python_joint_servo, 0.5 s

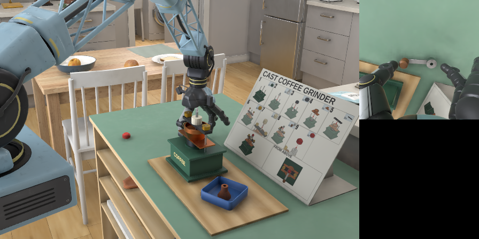R joints -17 62 7 74 -9 45 23, 817 292 826, 0 -1 -100, 100 6 0, 106, tips 0 -64 175, 30 125 157, 0 65 178, -30 124 157. Torso joints 565. Camera -69 -703 1445, 58 71 -39, 78 -63 0
arm.servo_j([-0.303, 1.078, 0.114, 1.296, -0.149, 0.779, 0.406])
arm.gripper.move(0.106)
arm.move_thumb(0.000, -0.064, 0.175)
arm.move_index(0.030, 0.125, 0.157)
arm.move_middle(0.000, 0.065, 0.178)
arm.move_ring(-0.030, 0.124, 0.157)
torso.move(0.565)

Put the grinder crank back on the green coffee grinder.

arm.servo_j([-0.304, 1.106, 0.111, 1.288, -0.152, 0.759, 0.401])
arm.gripper.move(0.101)
arm.move_thumb(0.000, -0.065, 0.176)
arm.move_index(0.030, 0.124, 0.157)
arm.move_middle(0.000, 0.056, 0.178)
